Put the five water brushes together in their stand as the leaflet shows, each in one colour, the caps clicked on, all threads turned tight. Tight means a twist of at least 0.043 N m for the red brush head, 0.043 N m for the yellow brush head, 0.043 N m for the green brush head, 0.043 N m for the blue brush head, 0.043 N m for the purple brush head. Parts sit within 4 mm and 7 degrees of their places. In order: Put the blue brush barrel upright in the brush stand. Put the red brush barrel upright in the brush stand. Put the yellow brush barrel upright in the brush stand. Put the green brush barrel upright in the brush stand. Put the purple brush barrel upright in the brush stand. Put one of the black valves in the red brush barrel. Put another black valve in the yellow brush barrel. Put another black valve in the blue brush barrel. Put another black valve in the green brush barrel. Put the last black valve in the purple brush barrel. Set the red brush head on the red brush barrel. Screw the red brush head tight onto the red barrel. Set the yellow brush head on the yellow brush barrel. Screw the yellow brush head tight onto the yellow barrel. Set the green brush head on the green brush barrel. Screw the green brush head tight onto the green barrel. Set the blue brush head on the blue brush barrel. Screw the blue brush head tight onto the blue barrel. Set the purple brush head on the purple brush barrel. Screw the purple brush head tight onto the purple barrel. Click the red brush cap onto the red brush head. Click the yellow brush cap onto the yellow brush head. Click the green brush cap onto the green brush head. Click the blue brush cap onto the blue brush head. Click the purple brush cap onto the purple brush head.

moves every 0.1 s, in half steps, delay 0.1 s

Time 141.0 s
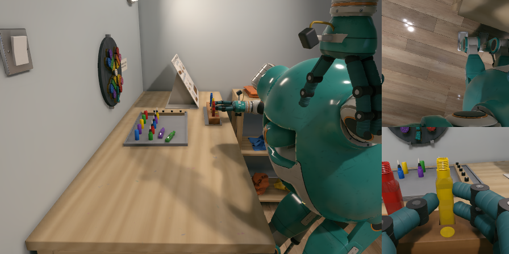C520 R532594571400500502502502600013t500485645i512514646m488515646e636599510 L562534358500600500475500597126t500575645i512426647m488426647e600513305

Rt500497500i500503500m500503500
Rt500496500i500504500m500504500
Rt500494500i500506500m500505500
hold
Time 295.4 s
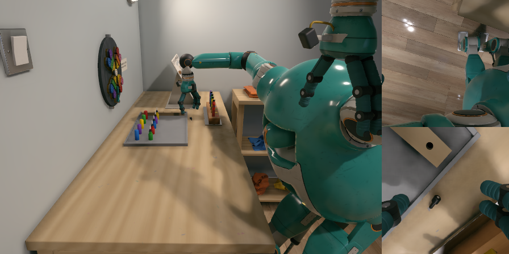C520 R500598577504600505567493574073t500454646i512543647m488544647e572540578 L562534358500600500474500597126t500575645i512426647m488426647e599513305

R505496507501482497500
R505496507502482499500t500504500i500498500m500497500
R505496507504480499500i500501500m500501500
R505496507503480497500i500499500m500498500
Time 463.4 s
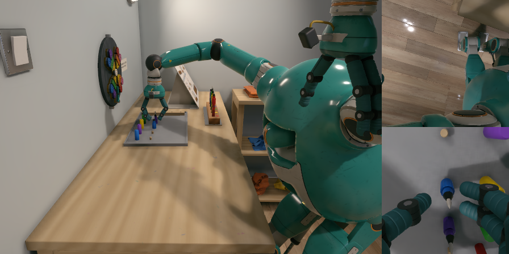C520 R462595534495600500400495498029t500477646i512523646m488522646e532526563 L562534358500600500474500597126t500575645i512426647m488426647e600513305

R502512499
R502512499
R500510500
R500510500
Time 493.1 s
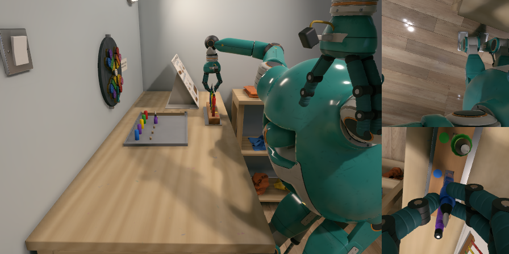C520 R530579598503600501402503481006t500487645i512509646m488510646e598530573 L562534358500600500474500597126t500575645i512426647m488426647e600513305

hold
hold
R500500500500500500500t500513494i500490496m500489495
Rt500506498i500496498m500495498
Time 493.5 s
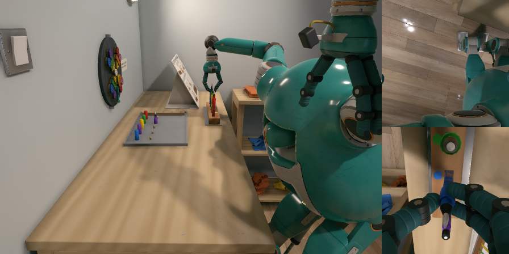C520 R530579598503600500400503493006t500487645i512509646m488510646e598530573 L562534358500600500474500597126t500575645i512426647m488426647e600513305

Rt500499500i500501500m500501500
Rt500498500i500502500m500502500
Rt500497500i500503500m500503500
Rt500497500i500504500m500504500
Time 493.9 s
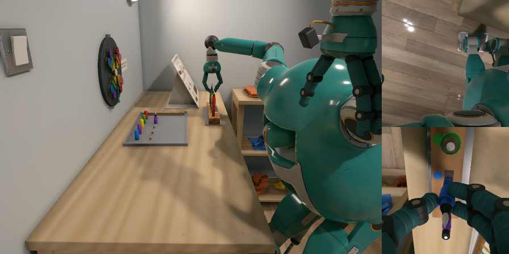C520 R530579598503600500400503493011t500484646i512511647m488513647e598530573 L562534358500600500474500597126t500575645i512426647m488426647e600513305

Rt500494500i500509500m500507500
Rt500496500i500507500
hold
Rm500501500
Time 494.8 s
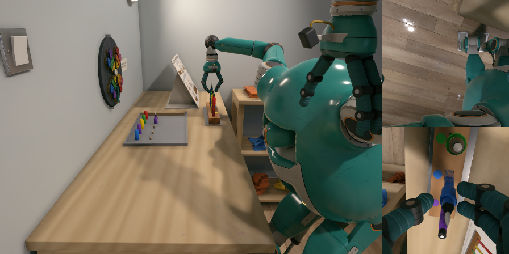C520 R530578598503600501402503480024t500479646i512520647m488520647e598530573 L562534358500600500474500597126t500575645i512426647m488426647e600513305

R499492503500392500500
R498498501499390498500
R498500501499390498500
R498500501498388501500
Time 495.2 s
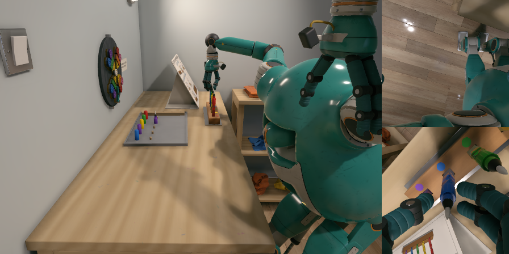C520 R530577599502600502442503419024t500479646i512520647m488520647e598532573 L562534358500600500474500597126t500575645i512426647m488426647e600513305

R498500501498388501500
R498500501500390500500
R497500499500390500500
R497500499499388498500e497518503
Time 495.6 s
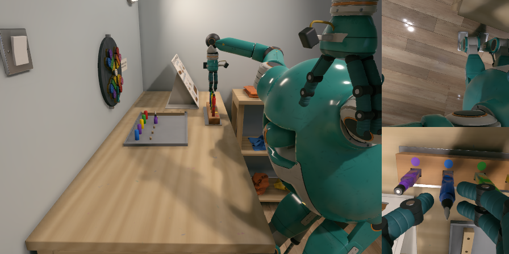C520 R529577599499600503520503402024t500479646i512520647m488520647e598535574 L562534358500600500474500597126t500575645i512426647m488426647e600513305

R497500499499388498500
R497500499498388501500
R499500498498388501500
R501500497500388500500
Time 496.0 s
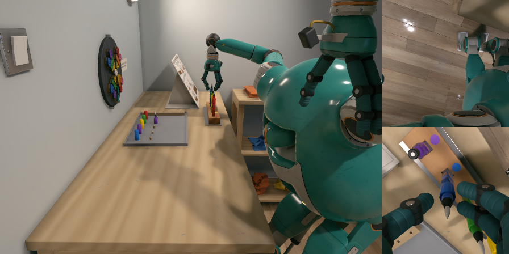C520 R528577599498600501586503449024t500479646i512520647m488520647e598538574 L562534358500600500474500597126t500575645i512426647m488426647e600513305

R499500498499388498500
R499500498499388498500
R499500498498388501500
R501500497498390501500
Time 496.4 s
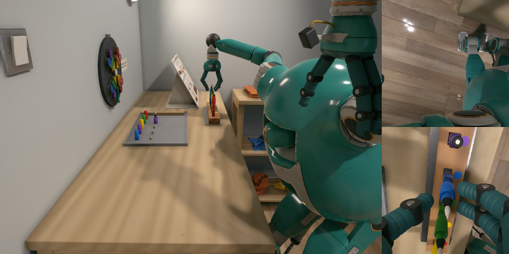C520 R528577598498600500596502529024t500479646i512520647m488520647e597540575 L562534358500600500474500597126t500575645i512426647m488426647e600513305

R504498499497388499500
R502500499499388498500e499482498
R502500499500388500500
R502500499498388501500
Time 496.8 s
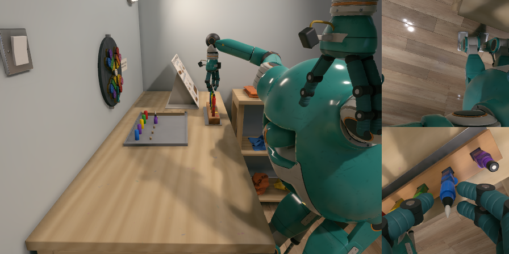C520 R529576598499600498543502590024t500479646i512520647m488520647e596539575 L562534358500600500474500597126t500575645i512426647m488426647e600513305

R502500499498388501500
R503500501500390500500
R503504501500390500500
R503510501497390499500
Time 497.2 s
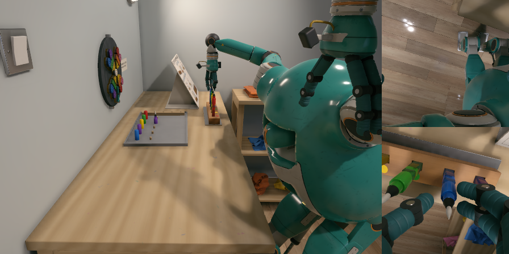C520 R529576598501600498463502593024t500479646i512520647m488520647e596540575 L562534358500600500474500597126t500575645i512426647m488426647e599513305

R501512502497414499500
R501510502500446500500
R500504500500474500500
hold
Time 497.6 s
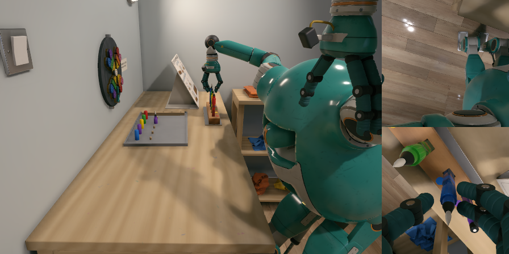C520 R530579598502600499416502554024t500479646i512520647m488520647e596541575 L562534358500600500474500597126t500575645i512426647m488426647e599513305

hold
hold
Rt500505500i500495500m500495500
hold
Rt500505500i500495500m500495500
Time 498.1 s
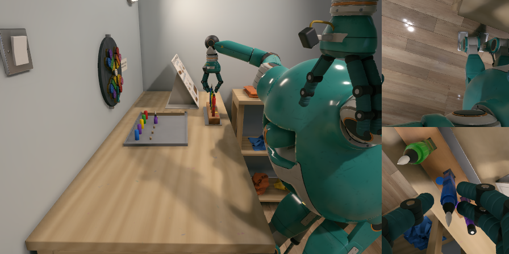C520 R530579598502600498414503551022t500480646i512519647m488519647e596541575 L562534358500600500474500597126t500575645i512426647m488426647e599513305

Rt500505500i500495500m500494500
Rt500505500i500495500m500495500
Rt500503500i500495500m500494500
Rt500505498i500497499m500496499
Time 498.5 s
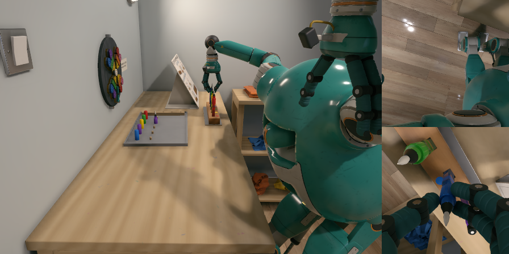C520 R530579598502600499414503551010t500486646i512513647m488513647e596541575 L562534358500600500474500597126t500575645i512426647m488426647e599513305

Rt500511494i500493496m500492496
Rt500517492i500489495m500489494
Ri500488495m500488494
R500500500500508500500
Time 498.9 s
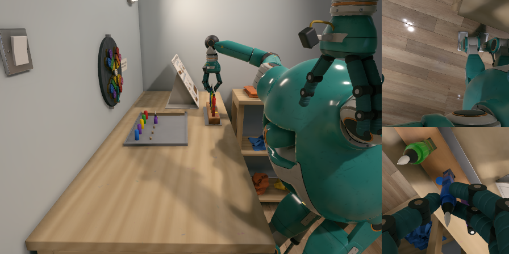C520 R530579598502600499414503551007t500488645i512512646m488511646e596541575 L562534358500600500474500597126t500575645i512426647m488426647e599513305

R500500500500526500500
R500500500502550499500
R499500498502580499500
R499500498501602502500
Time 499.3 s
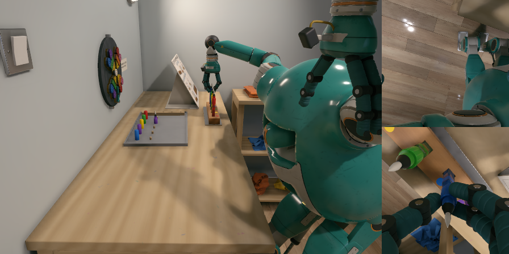C520 R530579598502600498425503567006t500488645i512512646m488511646e596541575 L562534358500600500474500597126t500575645i512426647m488426647e599513305

R497502499501612502500
R497502499503612501500
R497500499502612499500
R498500501500610500500
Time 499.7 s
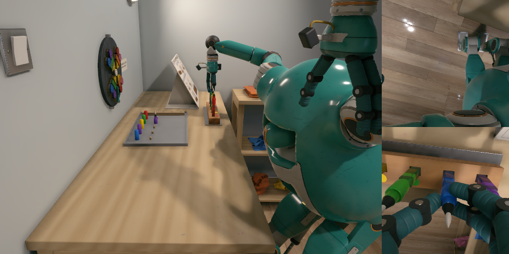C520 R529579598500600498495502600006t500488645i512512646m488511646e597540575 L562534358500600500474500597126t500575645i512426647m488426647e599513305

R499500503501610502500
R499500503503612501500
R498500501502612499500
R498500501500612500500
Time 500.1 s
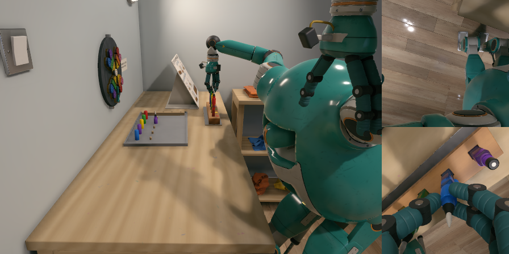C520 R529579598498600499570502572006t500488645i512512646m488511646e598538574 L562534358500600500474500597126t500575645i512426647m488426647e599513305

R498500501501612502500
R501500502503612501500e504496499
R501500502502612499500t500513494i500491496m500488495
R501500502500600500500
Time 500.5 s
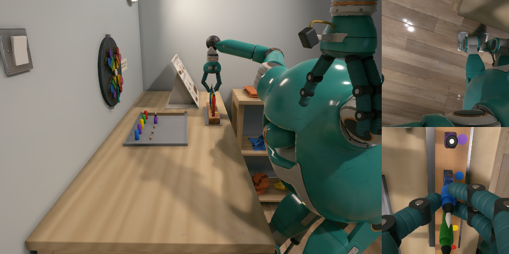C520 R528579598497600501600503497006t500488645i512510646m488512646e599536574 L562534358500600500475500597126t500575645i512426647m488426647e599513305

R500500500500572500500t500514494m500485494
R500500500500548500500t500514493i500497499m500483493
R500500500502538499500i500499500m500482493
R500500500500484500500
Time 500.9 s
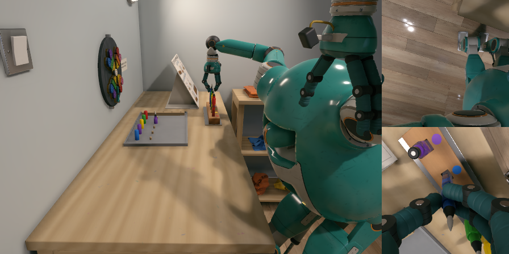C520 R529579599498600501583502444004t500489645i512505644m488514647e599535574 L562534358500600500475500597126t500575645i512426647m488426647e600513305

hold
hold
hold
Rt500513494m500481492
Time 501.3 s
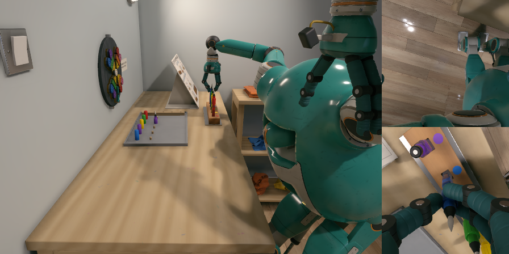C520 R529579599498600501587502450004t500489644i512506645m488515647e599535574 L562534358500600500474500597126t500575645i512426647m488426647e600513305

R500500500500504500500
R500500500500508500500
R500500500500510500500
R500500500500512500500
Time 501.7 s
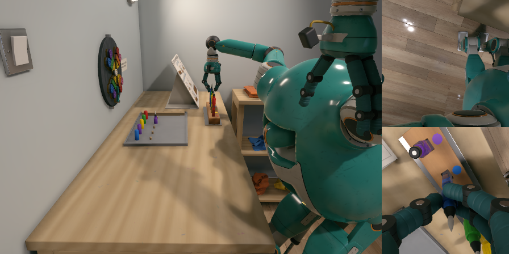C520 R529579599498600501585502448004t500489644i512506645m488515647e598535574 L562534358500600500474500597126t500575645i512426647m488426647e600513305

hold
R500500500502504499500m500480491
hold
Ri500501500
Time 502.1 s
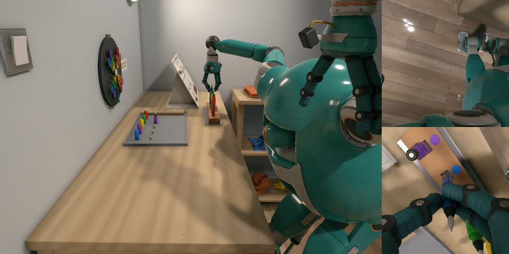C520 R529579599499600501582502443004t500489644i512505644m488515647e598534574 L562534358500600500474500597126t500575645i512426647m488426647e600513305

hold
Rt500507497m500489496
Rt500499500i500499500m500499500
Rt500498500i500501500m500501500
Rt500498500i500503500m500502500
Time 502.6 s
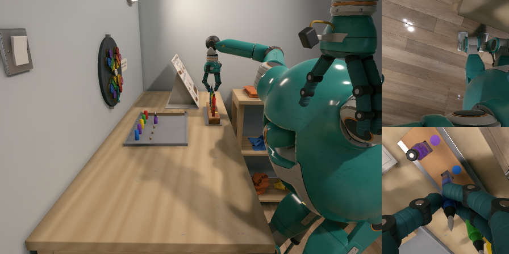C520 R529579599499600502582502443005t500488645i512505644m488515647e598534574 L562534358500600500474500597126t500575645i512426647m488426647e600513305

Rt500497500i500505501m500503500
Rt500494500i500511501m500505499
Rt500494500i500512501m500504499
Ri500509501m500501499
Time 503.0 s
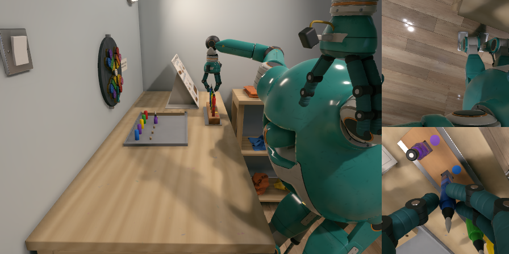C520 R529579599499600502582502443014t500484645i512510645m488519647e598534574 L562534358500600500474500597126t500575645i512426647m488426647e600513305

hold
Ri500502501m500499500
R500492500
R500480500
